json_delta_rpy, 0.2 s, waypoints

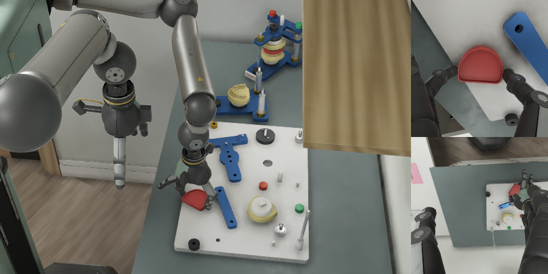R 351 -135 378, 0 0 -100, 0 100 0, 126, tips 0 -75 145, 23 74 147, 0 74 147, -23 74 147. L 466 46 35, 0 -1 -100, 88 -48 0, 63, tips 0 43 145, 23 -94 137, 0 -38 146, -23 -98 133. Base. Camera 585 -939 1223, -6 72 -70, 100 9 0

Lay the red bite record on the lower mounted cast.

{"right": {"position": {"x": 0.0, "y": 0.2, "z": 0.0}, "rotation": {"roll": 0.0, "pitch": -0.1, "yaw": 0.0}}, "left": {"position": {"x": 0.0, "y": 0.4, "z": 2.2}, "grip": 0.38, "thumb": {"thumb_x": 0.0, "thumb_y": -12.9, "thumb_z": -2.0}, "index": {"index_x": 0.0, "index_y": 3.0, "index_z": 2.0}, "middle": {"middle_x": 0.0, "middle_y": 17.6, "middle_z": -2.8}, "ring": {"ring_x": 0.0, "ring_y": 6.0, "ring_z": 5.0}}, "base": {"forward": 0.0, "left": 0.1, "turn_left": 0.0}}
